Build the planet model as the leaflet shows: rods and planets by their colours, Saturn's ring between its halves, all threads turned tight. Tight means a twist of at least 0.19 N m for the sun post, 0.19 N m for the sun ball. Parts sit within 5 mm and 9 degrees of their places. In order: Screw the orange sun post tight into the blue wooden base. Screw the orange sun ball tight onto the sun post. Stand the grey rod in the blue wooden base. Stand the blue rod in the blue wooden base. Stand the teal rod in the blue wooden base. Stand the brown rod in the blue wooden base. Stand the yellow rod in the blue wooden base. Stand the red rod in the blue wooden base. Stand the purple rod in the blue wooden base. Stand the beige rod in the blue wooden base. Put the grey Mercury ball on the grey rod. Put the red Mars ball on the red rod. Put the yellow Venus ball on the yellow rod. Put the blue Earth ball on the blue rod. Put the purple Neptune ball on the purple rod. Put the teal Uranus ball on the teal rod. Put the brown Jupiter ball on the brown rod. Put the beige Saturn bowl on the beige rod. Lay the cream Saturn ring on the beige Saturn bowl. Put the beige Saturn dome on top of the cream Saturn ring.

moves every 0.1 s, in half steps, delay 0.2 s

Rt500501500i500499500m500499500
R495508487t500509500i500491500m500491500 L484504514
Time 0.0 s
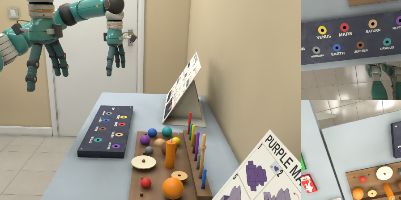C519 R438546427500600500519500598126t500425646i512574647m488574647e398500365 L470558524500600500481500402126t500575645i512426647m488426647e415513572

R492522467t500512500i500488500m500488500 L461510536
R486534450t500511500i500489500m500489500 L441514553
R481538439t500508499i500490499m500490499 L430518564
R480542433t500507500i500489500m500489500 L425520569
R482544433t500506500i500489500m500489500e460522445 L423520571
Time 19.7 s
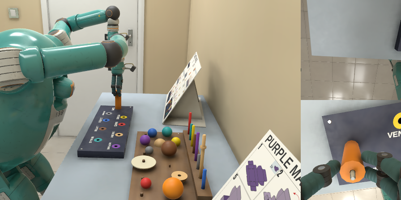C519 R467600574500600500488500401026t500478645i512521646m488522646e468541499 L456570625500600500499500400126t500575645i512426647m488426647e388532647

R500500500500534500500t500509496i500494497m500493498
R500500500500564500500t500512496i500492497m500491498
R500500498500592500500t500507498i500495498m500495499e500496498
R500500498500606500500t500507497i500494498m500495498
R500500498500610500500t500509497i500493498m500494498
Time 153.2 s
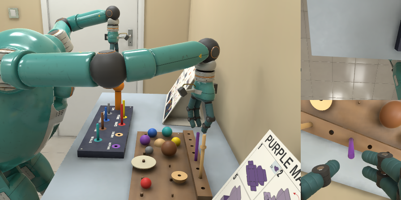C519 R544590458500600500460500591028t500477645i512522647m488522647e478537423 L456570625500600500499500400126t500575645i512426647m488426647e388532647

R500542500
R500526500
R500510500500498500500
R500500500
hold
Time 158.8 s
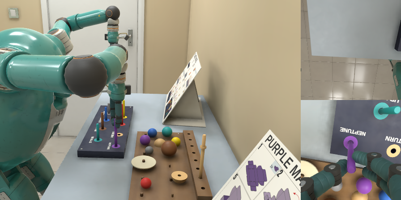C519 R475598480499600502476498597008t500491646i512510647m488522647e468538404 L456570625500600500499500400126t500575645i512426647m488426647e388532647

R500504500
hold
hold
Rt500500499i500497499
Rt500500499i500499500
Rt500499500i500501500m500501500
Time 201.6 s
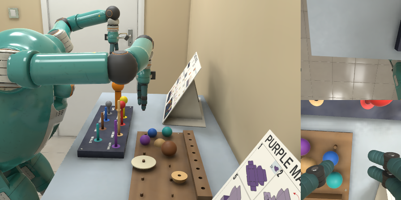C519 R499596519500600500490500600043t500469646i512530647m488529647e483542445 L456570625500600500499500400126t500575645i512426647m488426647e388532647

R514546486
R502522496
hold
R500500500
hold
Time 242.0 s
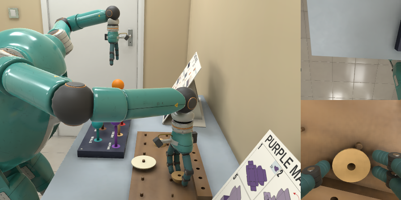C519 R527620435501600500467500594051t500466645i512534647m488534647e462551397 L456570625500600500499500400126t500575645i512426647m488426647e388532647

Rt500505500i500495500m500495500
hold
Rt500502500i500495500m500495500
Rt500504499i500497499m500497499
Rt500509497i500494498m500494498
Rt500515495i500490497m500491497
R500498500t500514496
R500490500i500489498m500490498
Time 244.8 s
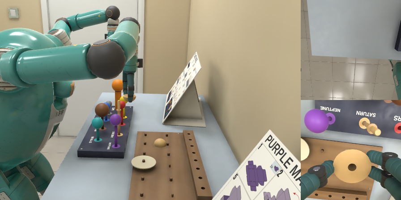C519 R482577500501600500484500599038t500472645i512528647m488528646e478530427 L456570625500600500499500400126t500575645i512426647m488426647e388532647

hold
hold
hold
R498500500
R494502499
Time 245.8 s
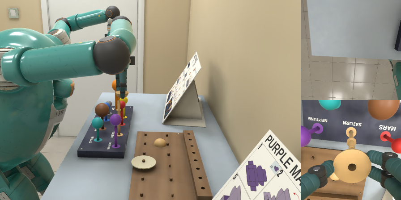C519 R477578503500600500484500599038t500472645i512528647m488528646e479530429 L456570625500600500499500400126t500575645i512426647m488426647e388532647

R490504499
R492508499
R496510500
R500512500
R500512500
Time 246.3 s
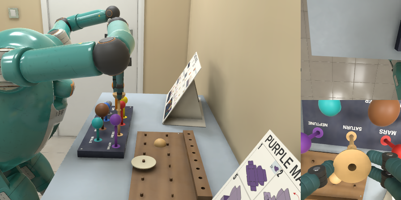C519 R475579503500600500484500599038t500472645i512528647m488528646e479531429 L456570625500600500499500400126t500575645i512426647m488426647e388532647

R500512500
R500512500
R500512500
R500510500
R500510498
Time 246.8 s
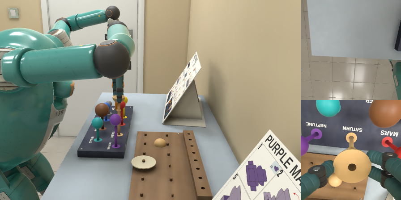C519 R475582503500600500484500599038t500472645i512528647m488528646e479533429 L456570625500600500499500400126t500575645i512426647m488426647e388532647

R500512498
R500512500
R500512500
R500512500
R500512500
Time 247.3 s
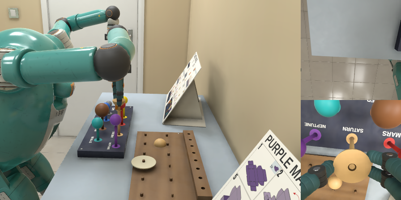C519 R475585503500600500484500599038t500472645i512528647m488528646e479535428 L456570625500600500499500400126t500575645i512426647m488426647e388532647

R500512500
R500512500
R500508500
R500504500
hold
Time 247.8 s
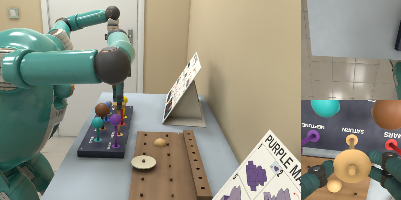C519 R475588503500600500484500599038t500472645i512528647m488528646e479536428 L456570625500600500499500400126t500575645i512426647m488426647e388532647

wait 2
Rt500507499i500494499m500494499
Rt500501500i500499500m500499500
Rt500499500i500501500m500501500
Rt500498500i500503500m500503500
Rt500497500i500504500m500504500
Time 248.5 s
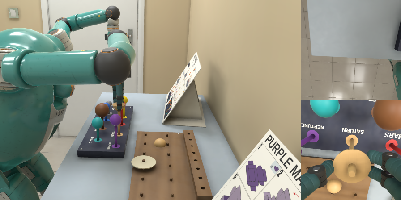C519 R475589503500600500484500599042t500470645i512529647m488529647e479537428 L456570625500600500499500400126t500575645i512426647m488426647e388532647

Rt500493500i500508500m500507500
Rt500489500i500511500m500510500
Rt500491500i500509500
hold
hold
R500494500
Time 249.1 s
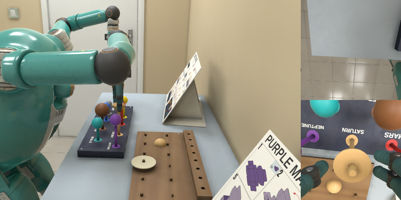C519 R475589503500600500484500599060t500461645i512539647m488538647e479537428 L456570625500600500499500400126t500575645i512426647m488426647e388532647

R500482500
R500466500
R498450500
R506448487
R521460458500498500500
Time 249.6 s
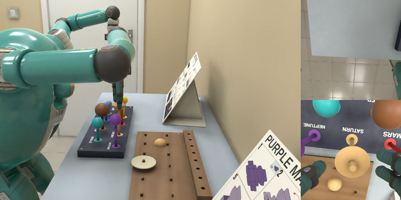C519 R475584503500600500484500599064t500459645i512541647m488540647e479533428 L456570625500600500499500400126t500575645i512426647m488426647e388532647

R535488428500496502500
R546520405500494502500e464514413
R553544398500490500500
R553554394498490500500
R553560398498490500500
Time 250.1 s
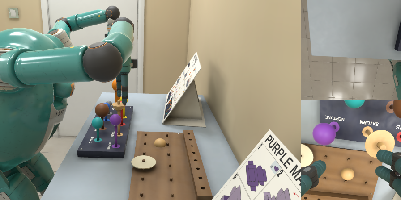C519 R483580486499600501480499598064t500459645i512541647m488540647e471534410 L456570625500600500499500400126t500575645i512426647m488426647e388532647

R550566399498488500500
R545576409498490500500
R537586426500492500500e465528459
R529588447500492498500
R516574472
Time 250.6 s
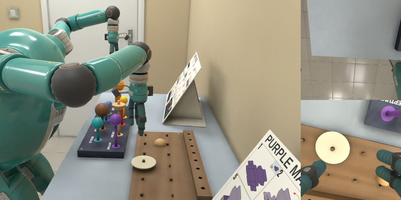C519 R495596463499600500472500596064t500459645i512541647m488540647e461542396 L456570625500600500499500400126t500575645i512426647m488426647e388532647

R505552489498498500500
R502524498
hold
hold
hold
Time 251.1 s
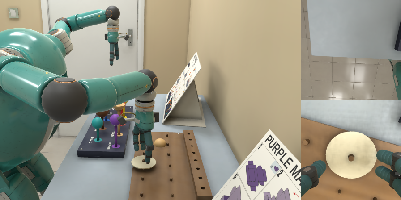C519 R499613455500600499468500595064t500459645i512541647m488540647e458548393 L456570625500600500499500400126t500575645i512426647m488426647e388532647

R500504500
R500510500
R500512502
R500512502502498498500
R500512500
R498510500
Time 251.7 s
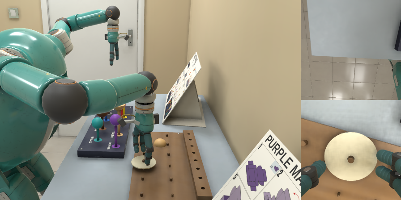C519 R499615455500600500468500595064t500459645i512541647m488540647e458549393 L456570625500600500499500400126t500575645i512426647m488426647e388532647

R500512500
R500512500
R500512500
R500510500
R500500500
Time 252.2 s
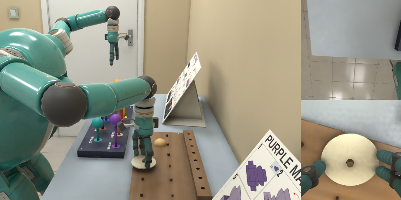C519 R499617455500600501467500594064t500459645i512541647m488540647e458550393 L456570625500600500499500400126t500575645i512426647m488426647e388532647

hold
hold
hold
hold
Rt500499500
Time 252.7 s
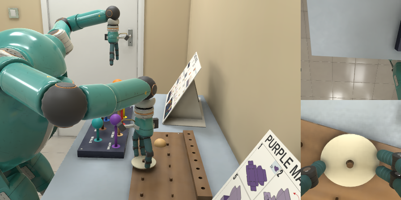C519 R499618455500600501467500594065t500459645i512541647m488540647e458550393 L456570625500600500499500400126t500575645i512426647m488426647e388532647

Rt500502500i500498499m500498500
Rt500505500i500495500m500495500
R500502500
R500504500t500505500i500495500m500495500
Rt500505500i500495500m500495500
Rt500505500i500495500m500495500
Rt500500501
Ri500495500m500495500
Ri500495500m500495500
Ri500495500m500495500
Rt500502499i500499500m500499500
R500504498t500506498i500496499m500497499
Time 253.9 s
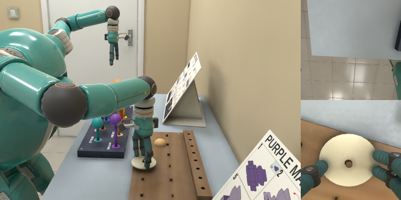C519 R499617456500600501467499594057t500461646i512535647m488535647e458550393 L456570625500600500499500400126t500575645i512426647m488426647e388532647

Rt500509498i500494499m500494499
Rt500510499i500492499m500493499
Rt500510499
hold
R500504498
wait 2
R500494498
R500482498
R500466500
R498454502
R497436510500502500500
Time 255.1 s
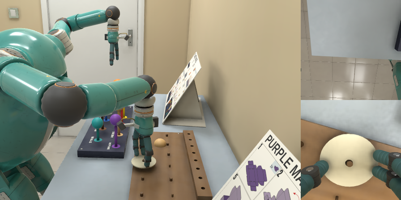C519 R499616455500600501467500594056t500463645i512536647m488535647e458550392 L456570625500600500499500400126t500575645i512426647m488426647e388532647

R491418521500504500500
R482410546500506500500
R473412573500508502500
R465424592500510502500e547466558
R461436602500512500500e552466573
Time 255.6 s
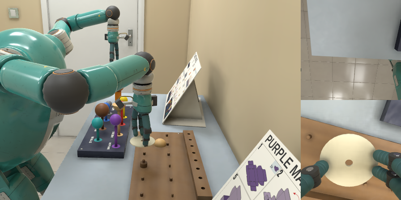C519 R497598460501600501470500595056t500462646i512536647m488535647e460542395 L456570625500600500499500400126t500575645i512426647m488426647e388532647

R459444608500512500500e552470583
R459450608500510502500e549472591
R459458606500510502500e543472594
R462470600500508500500e535476591
R471496577500506500500
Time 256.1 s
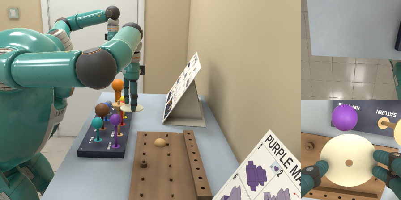C519 R487580487500600500479500598056t500462646i512536647m488535647e473534414 L456570625500600500499500400126t500575645i512426647m488426647e388532647

R482516550
R493518523502502500500
hold
hold
hold
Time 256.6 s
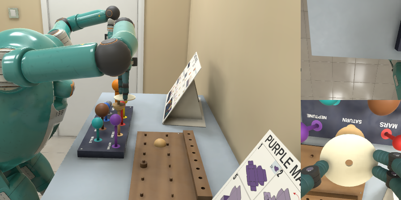C519 R480579505500600499484501599056t500462646i512536647m488535647e479532431 L456570625500600500499500400126t500575645i512426647m488426647e388532647

R498500500
R496500500
R492500499
R488500499
R488502499
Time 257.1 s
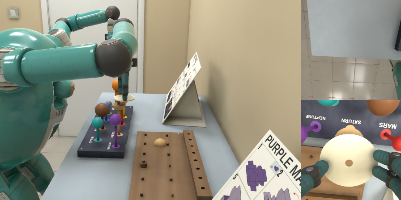C519 R479579504500600500484500599056t500462646i512536647m488535647e479532430 L456570625500600500499500400126t500575645i512426647m488426647e388532647

R490502499
R490502499
R488500499
R488502499
R490504499
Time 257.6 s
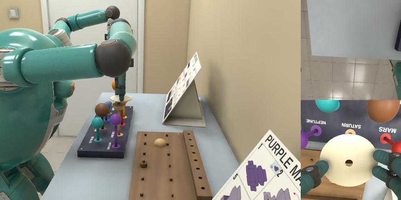C519 R476580504500600500484500599056t500462646i512536647m488535647e479532430 L456570625500600500499500400126t500575645i512426647m488426647e388532647

R492506499
R496508500
R500510500
R500510500
R500510500
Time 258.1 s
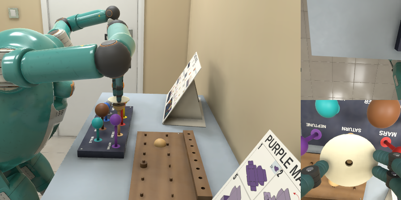C519 R474581504500600500484500599056t500462646i512536647m488535647e479533430 L456570625500600500499500400126t500575645i512426647m488426647e388532647

R500512500
R500512500
R500510500
R500510500
hold
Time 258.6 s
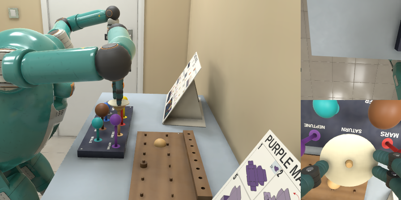C519 R474584504500600500484500599056t500462646i512536647m488535647e479534430 L456570625500600500499500400126t500575645i512426647m488426647e388532647

hold
hold
Rt500507499i500494499m500494499
Rt500498503i500504502m500505503
Rt500479504i500521503m500517503
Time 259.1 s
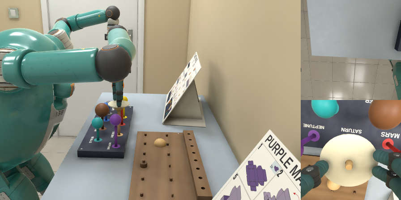C519 R474585504500600500484500599056t500462646i512536647m488535647e480535430 L456570625500600500499500400126t500575645i512426647m488426647e388532647

Rt500466501i500530501m500534501
Rt500468499i500532498m500534498
Rt500479496
Ri500512497m500511497
Rt500496498
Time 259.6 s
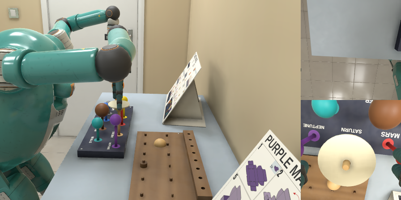C519 R474585504500600500484500599124t500429647i512569648m488570648e480535430 L456570625500600500499500400126t500575645i512426647m488426647e388532647

hold
R500496500t500506500i500494500m500494500
R500484500t500512500i500488500m500488500
R500468500i500488500
R500452500t500509499i500489499m500490499
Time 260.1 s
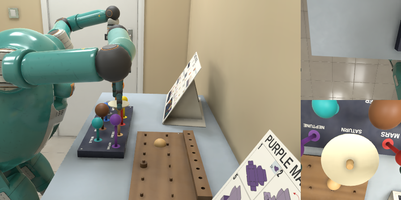C519 R474585504500600500484500599125t500429646i512570647m488571647e479535430 L456570625500600500499500400126t500575645i512426647m488426647e388532647

R510454497t500507499i500489499m500490499
R537484490500498500500t500506500i500489500m500489500
R563520481t500506500i500488500m500488500
R582550476500496500500t500506500i500487496m500487498e498530480
R590566475500496500500t500507500i500488493m500488494e498536482
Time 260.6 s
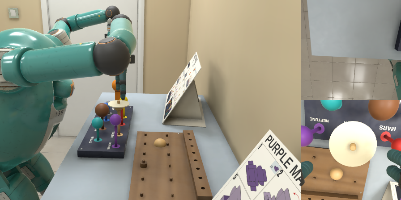C519 R481578502500600500483500599091t500443646i512551646m488552647e479533428 L456570625500600500499500400126t500575645i512426647m488426647e388532647

R589572477500496500500t500508500i500487487m500487489e500540486
R585576476500494500500t500509499i500495493m500494493
R581582478500494498500t500509495i500496493m500496493
R571586480500494498500t500509492i500498496m500497494
R556592485t500510489
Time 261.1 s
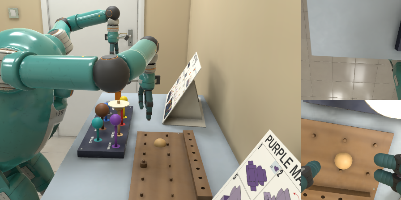C519 R505597496499600500479500598064t500455644i512535635m488536637e479543425 L456570625500600500499500400126t500575645i512426647m488426647e388532647

R537586490500496498500t500505493
R521570494t500504494
R508548497t500502496
R502524500t500501501i500499500m500499500
Rt500498502i500501500m500501500
